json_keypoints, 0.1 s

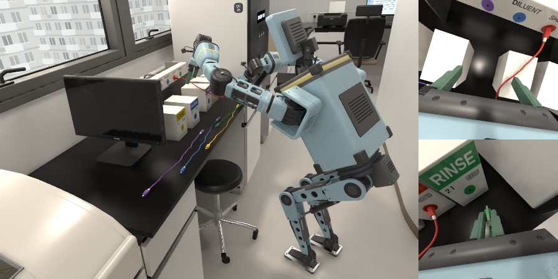R 683 -109 913, 66 2 -75, 1 -100 -2, 13. L 689 277 1064, 35 19 -92, 48 -87 0, 110. Base. Camera -532 1333 1504, 65 -61 -45, -71 -70 -6
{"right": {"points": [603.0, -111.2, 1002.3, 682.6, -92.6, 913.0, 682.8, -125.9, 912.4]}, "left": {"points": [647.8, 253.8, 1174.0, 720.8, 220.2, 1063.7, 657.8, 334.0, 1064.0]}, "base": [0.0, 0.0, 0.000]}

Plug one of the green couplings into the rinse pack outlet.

{"right": {"points": [593.2, -84.1, 1002.3, 672.5, -69.3, 912.9, 673.3, -89.3, 912.5]}, "left": {"points": [648.1, 254.5, 1173.7, 721.1, 220.9, 1063.4, 658.0, 334.6, 1063.6]}, "base": [11.4, -4.5, -0.031]}
